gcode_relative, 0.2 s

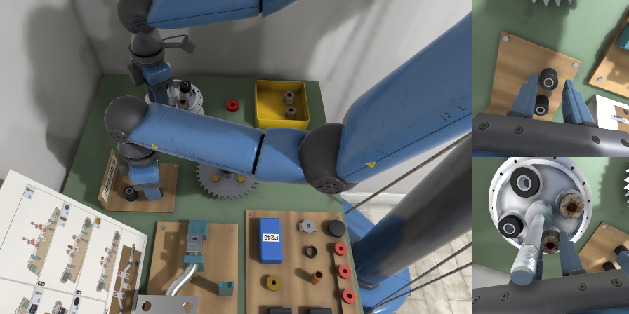R 605 58 113, 0 0 -100, -82 57 0, 27. L 534 241 51, 0 0 -100, -49 87 0, 38. Base. Camera 273 512 676, 16 -54 -83, -94 -33 4

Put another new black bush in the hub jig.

T1 G91 G1 X0.7 Y0.5 Z9.0 A0.0 B0.0 C0.0 S17.0
T2 G91 G1 X2.0 Y-1.5 Z-7.6
